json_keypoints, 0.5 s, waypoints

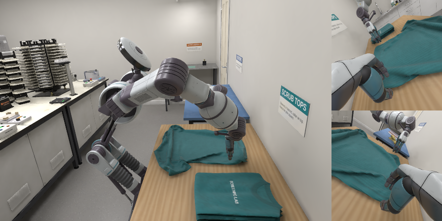R 689 -215 75, -1 0 -100, 11 99 0, 46, tips 21 25 153, 30 91 154, 6 91 155. L 691 210 78, 1 0 -100, -10 99 0, 41, tips 21 -27 153, 30 -89 154, 6 -89 154. Base. Camera 490 -1328 763, -13 93 -35, 99 11 -7
{"right": {"points": [689.4, -215.0, 195.3, 685.1, -247.5, 75.3, 692.5, -181.8, 75.4], "thumb": [21.5, 24.7, 152.8], "index": [29.8, 91.2, 154.5], "middle": [5.8, 91.2, 154.7]}, "left": {"points": [689.8, 210.6, 198.5, 687.4, 240.6, 78.4, 693.7, 179.7, 78.6], "thumb": [21.4, -27.3, 152.8], "index": [29.8, -88.8, 154.4], "middle": [5.9, -89.1, 154.3]}, "base": [0.0, 0.0, 0.000]}

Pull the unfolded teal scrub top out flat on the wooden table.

{"right": {"points": [689.9, -210.5, 142.5, 685.4, -244.0, 22.7, 691.5, -177.9, 22.4], "thumb": [21.5, 24.2, 153.1], "index": [29.7, 91.0, 154.2], "middle": [5.8, 91.6, 154.7]}, "left": {"points": [690.1, 201.3, 145.5, 687.5, 232.8, 25.6, 693.0, 170.3, 25.4], "thumb": [21.5, -26.2, 152.8], "index": [29.8, -88.8, 154.3], "middle": [5.9, -89.0, 154.4]}, "base": [-0.1, 0.0, 0.000]}
